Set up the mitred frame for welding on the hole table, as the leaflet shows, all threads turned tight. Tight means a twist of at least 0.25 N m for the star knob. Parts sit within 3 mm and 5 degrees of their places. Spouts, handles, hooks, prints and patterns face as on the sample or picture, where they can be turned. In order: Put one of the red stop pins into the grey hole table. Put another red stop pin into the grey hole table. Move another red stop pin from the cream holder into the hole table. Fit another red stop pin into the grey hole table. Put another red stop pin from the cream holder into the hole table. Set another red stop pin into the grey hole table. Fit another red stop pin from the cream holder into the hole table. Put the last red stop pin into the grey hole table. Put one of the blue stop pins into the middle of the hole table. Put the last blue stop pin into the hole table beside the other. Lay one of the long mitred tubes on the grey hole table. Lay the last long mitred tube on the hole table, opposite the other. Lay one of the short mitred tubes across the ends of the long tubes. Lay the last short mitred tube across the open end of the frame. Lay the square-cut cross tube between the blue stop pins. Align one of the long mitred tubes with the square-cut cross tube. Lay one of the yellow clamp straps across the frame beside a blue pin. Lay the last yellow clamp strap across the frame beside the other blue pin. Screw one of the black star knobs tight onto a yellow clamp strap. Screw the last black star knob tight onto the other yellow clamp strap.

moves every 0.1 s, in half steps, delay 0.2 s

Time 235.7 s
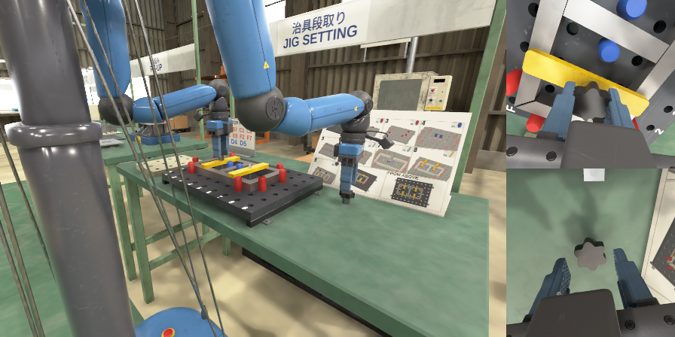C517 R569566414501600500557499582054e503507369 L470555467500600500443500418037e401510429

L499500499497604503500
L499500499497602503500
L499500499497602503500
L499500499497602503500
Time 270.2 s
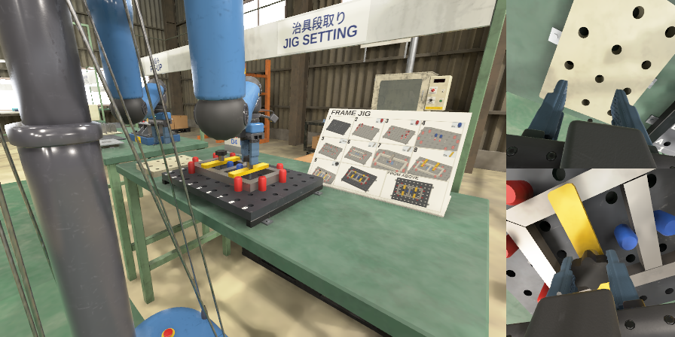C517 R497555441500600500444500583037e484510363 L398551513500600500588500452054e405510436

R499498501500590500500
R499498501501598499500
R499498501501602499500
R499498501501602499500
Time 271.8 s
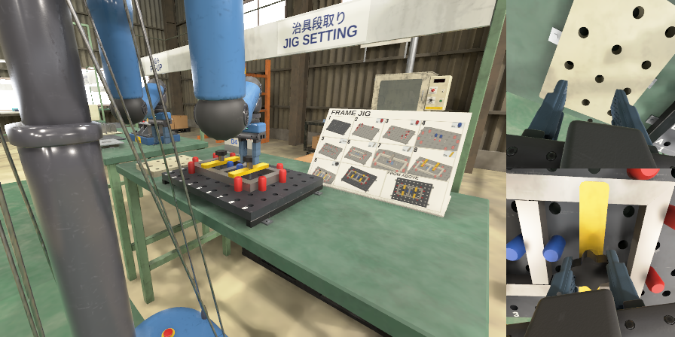C517 R497555441500600500581500441037e484510363 L398551513500600500588500452054e405510436

R500498500501602499500
R500498500501604499500
R500498500500602500500
R500498500500602500500
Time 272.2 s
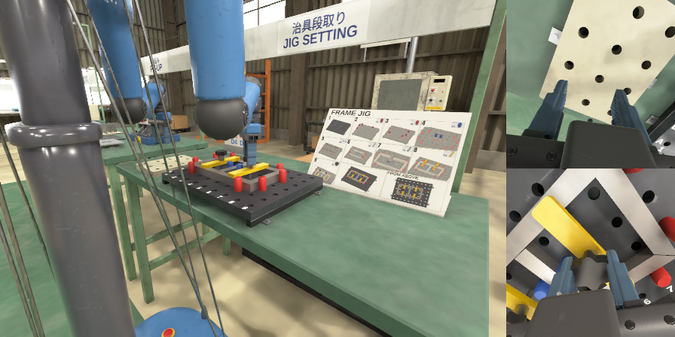C517 R496555441500600500517500401037e484510363 L398551513500600500588500452054e405510436

R500498500501602499500
R500498500500602500500
R500498500500602500500
R500498500501598499500
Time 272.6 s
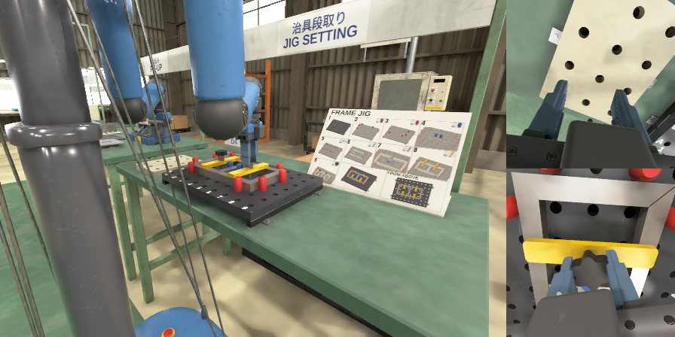C517 R496555441500600501443500418037e484510363 L398551513500600500588500452054e405510436

R500498500500590500500
R500498500500570500500
R500498500501536499500
hold
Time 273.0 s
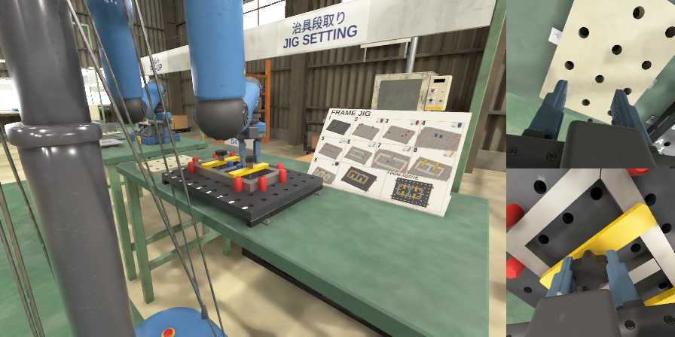C517 R497555441500600500403500477037e484510363 L398551513500600500588500452054e405510436

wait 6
R500496500500500500514
hold
hold
hold
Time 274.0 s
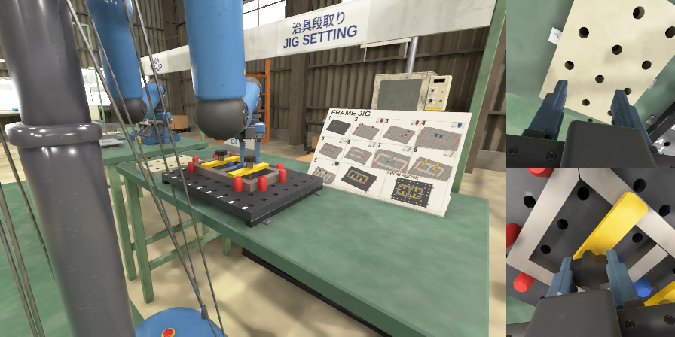C517 R497555441500600500400500493037e484510363 L398551513500600500588500452054e405510436

R499498499
hold
R500500500500488500500
R500500500500458500500
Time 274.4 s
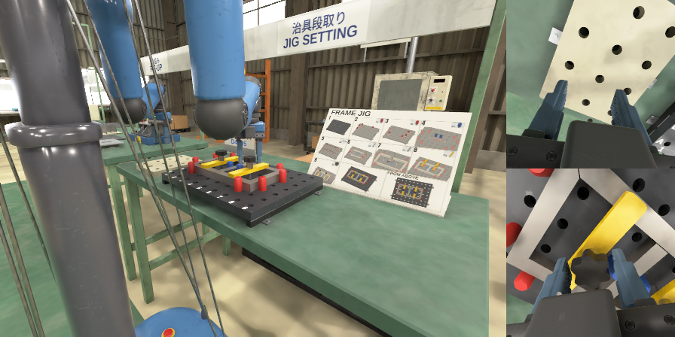C517 R496555441500600501400500493051e484510363 L398551513500600500588500452054e405510436

R500500500500430500500
R500500500500410500500
R500500500500402500500
R500500500500398500500
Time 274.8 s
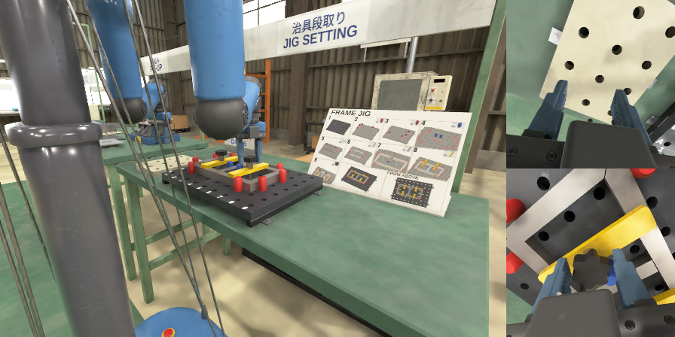C517 R496555441500600501410500456051e484510363 L398551513500600500588500452054e405510436

R500500500499398499500
R500500500499398499500
R499500499500398500500
R499498499500398500500
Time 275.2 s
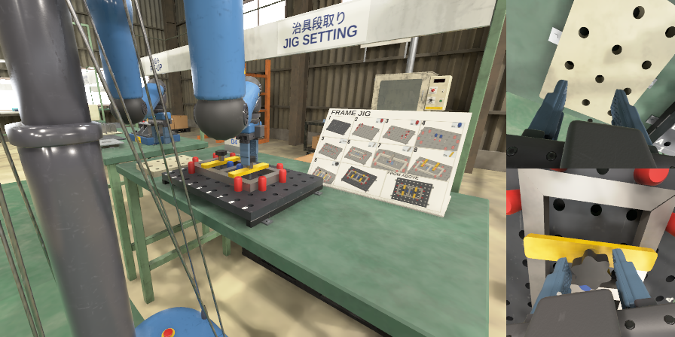C517 R496555441500600500466500406051e484510363 L398551513500600500588500452054e405510436

R501498499500398500500
R500500500500398500500
R500500500500398500500
R500500500500398500500
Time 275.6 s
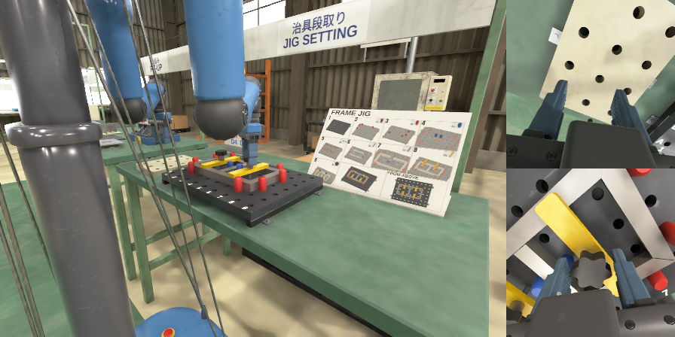C517 R497555441500600501541501409051e484510363 L398551513500600500588500452054e405510436

R500500500500398500500
R500500500499398499500
R501500499499398499500
R500498500500398500500
